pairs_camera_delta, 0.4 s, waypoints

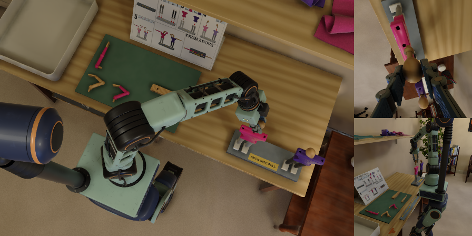R 285 21 1171, 38 38 84, 39 -89 23, 30. Base. Camera 1481, 0 -27 -96

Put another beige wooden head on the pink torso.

position x=+7 y=+14 z=+6 rotation rx=-0.5 ry=+0.3 rz=-0.1 grip=-30 | base forward=+0 left=+0 turn_left=+0.0
